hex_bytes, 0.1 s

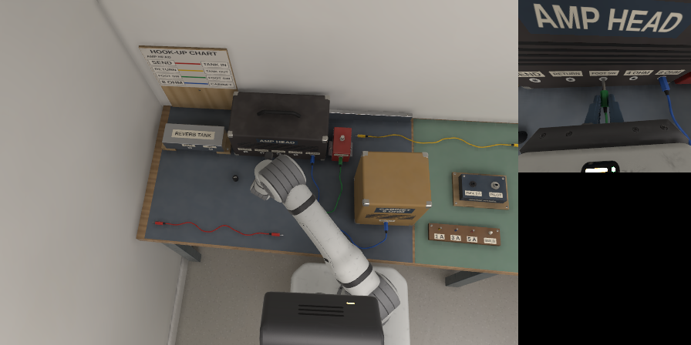R -81 1552 610, 18 74 64, 98 -14 -10, 14. Base. Camera 1609, -9 93 35, 100 10 0

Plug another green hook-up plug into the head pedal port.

8207FD818800800800FFF800800800
